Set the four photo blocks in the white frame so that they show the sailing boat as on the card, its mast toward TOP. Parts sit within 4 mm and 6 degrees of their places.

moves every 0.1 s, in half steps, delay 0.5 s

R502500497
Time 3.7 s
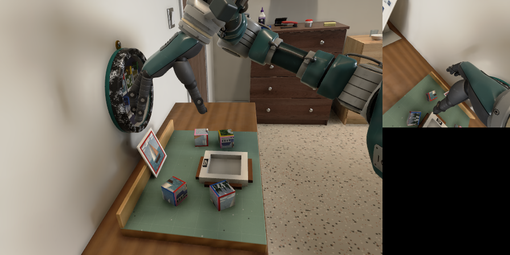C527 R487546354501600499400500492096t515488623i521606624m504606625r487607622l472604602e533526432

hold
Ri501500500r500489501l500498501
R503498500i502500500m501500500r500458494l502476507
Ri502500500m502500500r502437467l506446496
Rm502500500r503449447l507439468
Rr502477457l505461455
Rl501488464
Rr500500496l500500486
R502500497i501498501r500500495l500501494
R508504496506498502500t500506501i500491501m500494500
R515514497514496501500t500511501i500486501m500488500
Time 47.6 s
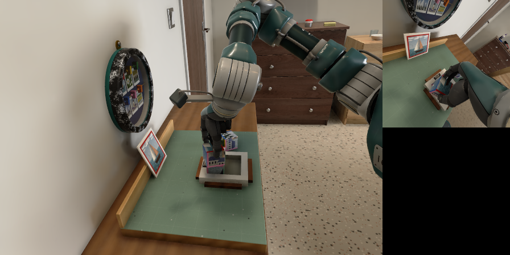C527 R512582382499600498491502600040t515517624i523572626m507572625r490541557l478541552e542510430

R504528498
R502516497
hold
hold
hold
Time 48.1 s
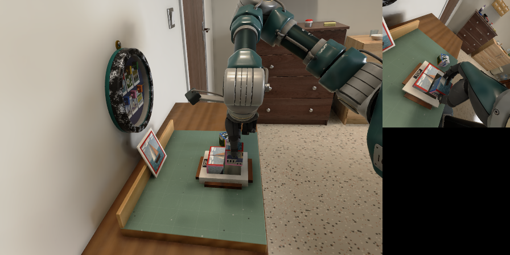C527 R522590387499600498519502598040t515517624i523572626m507572625r490542556l478542551e542512433

R501500498
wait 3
R496504499501498498500
R492510501502496497500
R492514501502498497500
R496512499
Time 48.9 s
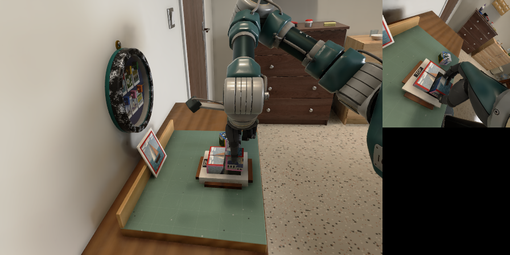C527 R522592386499600498519502598040t515517624i523572626m507572625r490542556l478542551e541513433

R501512498
R502512497
R504516495
R502516494
R502512497
R501508498
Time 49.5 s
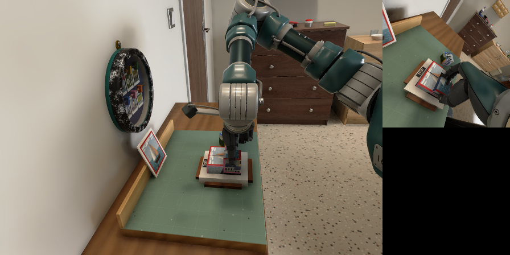C527 R520595387501600499518500598040t515517624i523572626m507572625r490542556l478542551e539515432

hold
hold
hold
R502500497t501508499i500496499m500496499
Rt500499500i500499500m500499500
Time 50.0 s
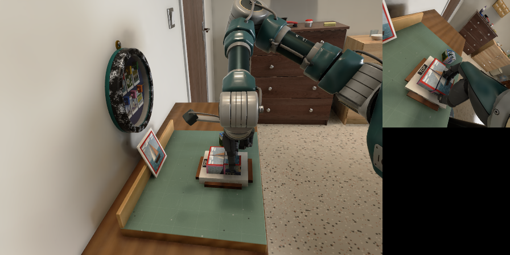C527 R521599386501600499518501598040t515517624i523572626m507572625r490542556l478542551e537517431

Ri500501500m500501500
R501502498t500499500i500502500m500502500
Rt500499500i500503500m500503500
R503498500t500498500i500503500m500503500
R503488500t500492500i500510500m500510500r500500503l501498502
R503478500500502500500t500491500i500512500m500512500r500499504l500499503
R502468504499512494500t500494500r500498507l501498506
R501462511497526490500t500498500e521490516
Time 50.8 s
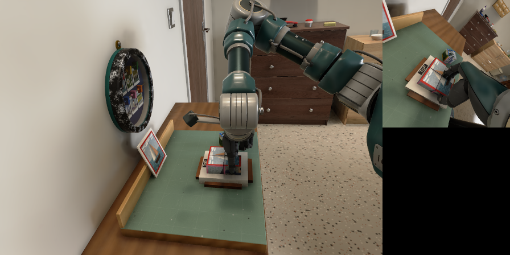C527 R521600386501600499518501598044t515515624i524574626m507574626r490542556l478542551e537517431

R501470521495542486500r500500504l500500503e522498524
R503482528494552482500r500500502l500500502e518512532
R504492531490558480500r500500502l500500502e518522539
R504494531488558483500e522524543
R504496531487558485500r500500502e529528548
